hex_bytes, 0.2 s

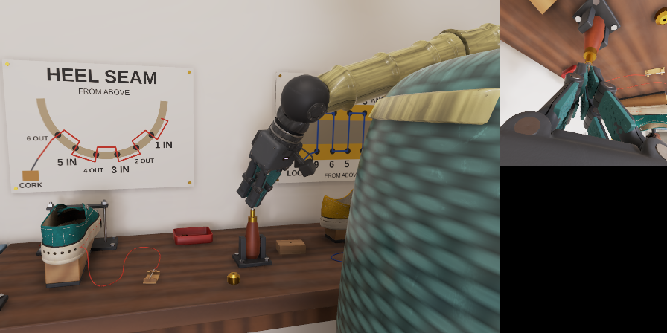R 4 169 796, -41 83 38, -67 1 -74, 4. Camera 315, 0 14 99, 100 -2 0

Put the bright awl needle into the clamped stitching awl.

800800800800800800CDB
